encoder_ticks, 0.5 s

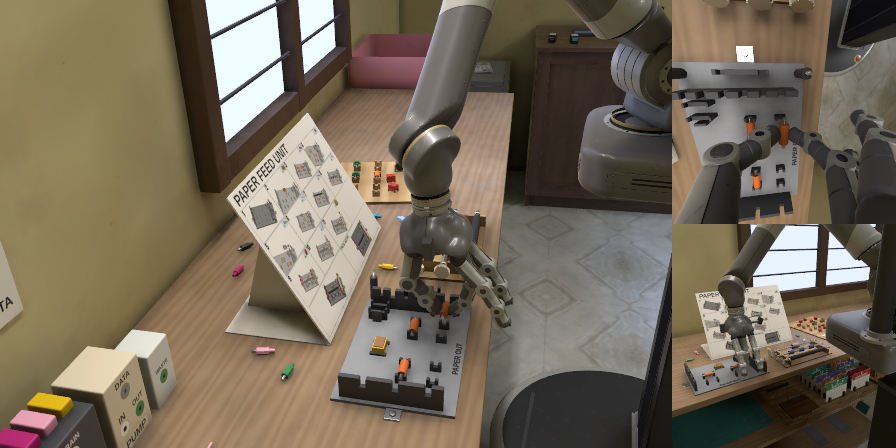R joints -31 41 26 110 -31 46 -129, 341 397 64, -12 -2 -99, -99 -6 12, 8, tips 0 -17 176, 30 95 176, 0 15 178, -30 97 176. Torso joints 783. Base. Camera 146 1275 686, 35 -81 -46, -93 -37 -6
1695,2511,2340,3300,1701,2568,584,8,0,-17,176,30,95,176,0,15,178,-30,97,176,783,0,0,2048

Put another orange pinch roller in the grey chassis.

1684,2533,2338,3285,1690,2557,575,0,0,-7,172,30,95,176,0,0,172,-30,97,176,782,0,0,2048
